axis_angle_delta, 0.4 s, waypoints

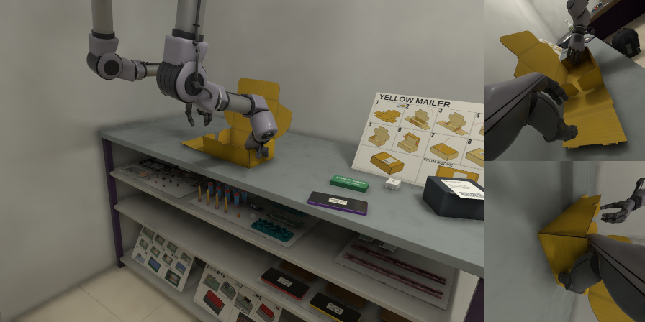R 411 -116 31, 75 -5 -66, -1 100 -9, 4, tips 14 40 122, 22 61 124, 5 59 125, -12 58 121, -30 59 109. L 396 227 94, 6 -20 -98, -31 93 -20, 52, tips 15 -13 124, 24 -80 126, 5 -80 125, -11 -40 66, -27 -37 59. Base. Camera -478 -776 406, 71 61 -34, 66 -75 3

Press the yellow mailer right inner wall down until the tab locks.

right position: -0.1 0.1 -1.6; rotation: -0.10 -0.99 0.07 4.3; gripper: 0.0; thumb: 0.3 0.9 -0.3; index: 0.0 -0.4 -0.1; middle: 0.0 -0.5 -0.1; ring: 0.0 -0.3 -0.1; little: 0.0 0.0 0.0
left position: 0.0 0.0 0.0; rotation: 0.95 0.30 -0.06 0.1; thumb: 0.0 0.0 0.0; index: 0.0 0.0 0.0; middle: 0.0 0.0 0.0; ring: 0.0 0.0 0.0; little: 0.0 -0.1 0.0
base: 0.0 0.0 0.0
